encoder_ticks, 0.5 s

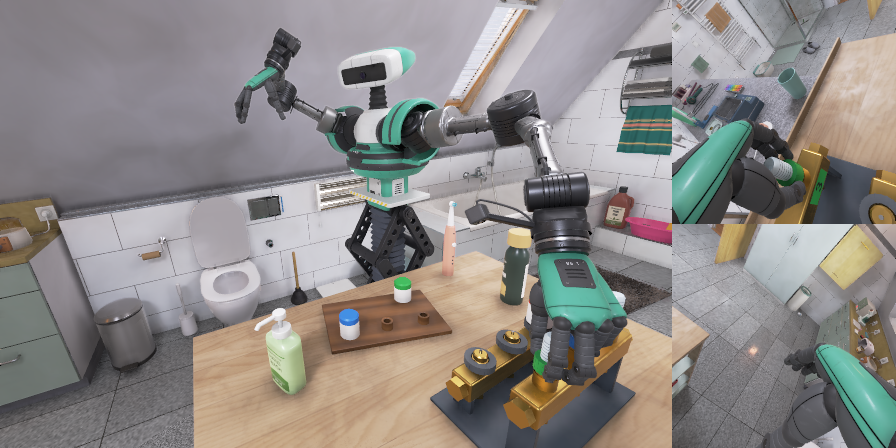R joints 121 18 -78 91 -96 100 -108, 429 32 1396, 0 0 -100, 100 0 0, 96, tips 15 -12 123, 21 106 124, 4 106 125, -13 107 122, -28 104 102. L joints 42 102 -67 63 100 -37 17, 304 808 1075, 1 0 -100, -64 -77 -1, 27, tips 22 -25 124, 24 -69 126, 3 -65 125, -10 -42 56, -22 -42 51. Torso joints 396. Base. Camera 677 972 1393, -41 -85 -34, -89 46 -7
3425,2250,1163,3089,955,3190,823,96,15,-12,123,21,106,124,4,106,125,-13,107,122,-28,104,102,2531,3211,1290,2768,3181,1631,2241,27,22,-25,124,24,-69,126,3,-65,125,-10,-42,56,-22,-42,51,396,0,0,2048

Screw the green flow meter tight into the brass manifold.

3425,2250,1163,3089,955,3190,823,96,15,-12,123,21,106,124,4,106,125,-13,107,122,-28,104,102,2532,3212,1289,2769,3183,1630,2238,40,17,-20,124,24,-74,126,6,-75,125,-10,-40,64,-22,-39,58,396,0,0,2048
